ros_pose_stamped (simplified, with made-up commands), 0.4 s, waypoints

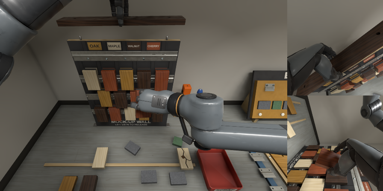R 493 0 345, 78 22 -59, -7 96 26, 33, tips 16 11 123, 26 77 125, 6 45 64, -13 42 57. L 661 73 579, 0 0 -100, -100 0 0, 52, tips 17 -11 123, 27 -80 125, 6 -80 125, -16 -81 121. Base. Head 0 40. Camera 136 0 677, 77 0 -64, 0 -100 0
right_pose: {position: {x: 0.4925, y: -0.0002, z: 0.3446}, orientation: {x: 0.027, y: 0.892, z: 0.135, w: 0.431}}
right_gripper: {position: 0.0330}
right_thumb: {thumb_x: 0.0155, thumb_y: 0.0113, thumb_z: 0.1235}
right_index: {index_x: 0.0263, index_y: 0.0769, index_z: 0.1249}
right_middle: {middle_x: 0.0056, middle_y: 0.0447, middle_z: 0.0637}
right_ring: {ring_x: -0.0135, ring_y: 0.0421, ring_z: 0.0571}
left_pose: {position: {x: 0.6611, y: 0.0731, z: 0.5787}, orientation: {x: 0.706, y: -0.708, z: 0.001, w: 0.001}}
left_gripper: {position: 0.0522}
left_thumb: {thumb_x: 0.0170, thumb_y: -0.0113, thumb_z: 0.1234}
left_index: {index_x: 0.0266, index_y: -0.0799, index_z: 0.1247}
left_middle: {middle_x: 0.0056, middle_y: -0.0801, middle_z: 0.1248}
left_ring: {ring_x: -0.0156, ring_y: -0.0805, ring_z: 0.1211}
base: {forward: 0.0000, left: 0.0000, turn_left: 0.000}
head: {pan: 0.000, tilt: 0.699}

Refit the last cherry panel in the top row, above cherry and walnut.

right_pose: {position: {x: 0.5339, y: -0.0256, z: 0.4455}, orientation: {x: 0.046, y: 0.801, z: 0.075, w: 0.592}}
right_gripper: {position: 0.0177}
right_thumb: {thumb_x: 0.0195, thumb_y: 0.0323, thumb_z: 0.1205}
right_index: {index_x: 0.0243, index_y: 0.0559, index_z: 0.1199}
right_middle: {middle_x: 0.0056, middle_y: 0.0447, middle_z: 0.0636}
right_ring: {ring_x: -0.0135, ring_y: 0.0431, ring_z: 0.0561}
left_pose: {position: {x: 0.6605, y: 0.0732, z: 0.5800}, orientation: {x: 0.706, y: -0.708, z: 0.001, w: 0.001}}
left_gripper: {position: 0.0372}
left_thumb: {thumb_x: 0.0187, thumb_y: -0.0382, thumb_z: 0.1185}
left_index: {index_x: 0.0275, index_y: -0.0646, index_z: 0.1226}
left_middle: {middle_x: 0.0046, middle_y: -0.0700, middle_z: 0.1229}
left_ring: {ring_x: -0.0186, ring_y: -0.0773, ring_z: 0.1210}
base: {forward: -0.0001, left: 0.0000, turn_left: 0.000}
